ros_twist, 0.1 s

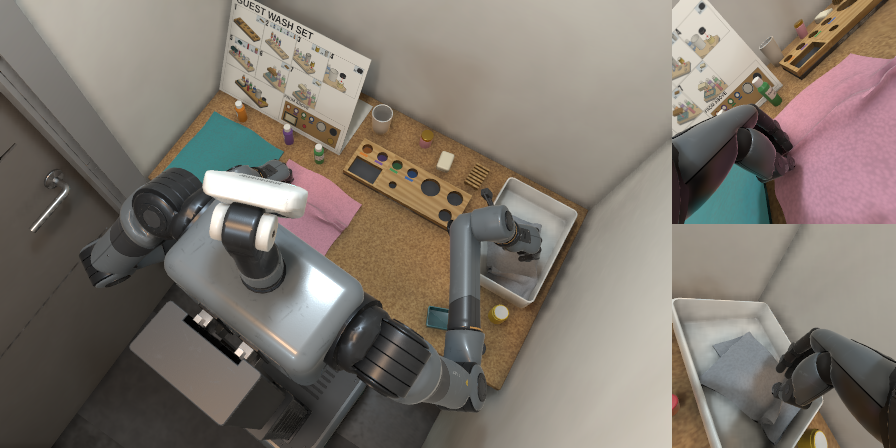R 546 -311 112, -1 0 -100, 59 -80 -1, 15, tips 17 31 123, 25 62 124, 6 63 125, -14 64 121. L 349 279 18, 0 0 -100, -100 2 0, 8, tips 17 -35 123, 24 -58 124, 6 -61 124, -13 -55 121. Base. Camera -70 -226 1408, 29 22 -93, 60 -80 0

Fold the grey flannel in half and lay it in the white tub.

right_twist: {linear: {x: 0.026, y: -0.041, z: -0.023}, angular: {x: 0.01, y: 0.03, z: -0.18}}
right_gripper: {position: 0.016}
right_thumb: {thumb_x: 0.000, thumb_y: 0.000, thumb_z: 0.000}
right_index: {index_x: 0.000, index_y: 0.000, index_z: 0.000}
right_middle: {middle_x: 0.000, middle_y: 0.000, middle_z: 0.000}
right_ring: {ring_x: 0.000, ring_y: 0.000, ring_z: 0.000}
left_twist: {linear: {x: 0.000, y: 0.000, z: 0.000}, angular: {x: 0.00, y: 0.00, z: 0.00}}
left_gripper: {position: 0.010}
left_thumb: {thumb_x: 0.000, thumb_y: 0.000, thumb_z: 0.000}
left_index: {index_x: 0.000, index_y: 0.000, index_z: 0.000}
left_middle: {middle_x: 0.000, middle_y: 0.000, middle_z: 0.000}
left_ring: {ring_x: 0.000, ring_y: 0.000, ring_z: 0.000}
cmd_vel: {linear: {x: 0.000, y: 0.000}, angular: {z: 0.00}}
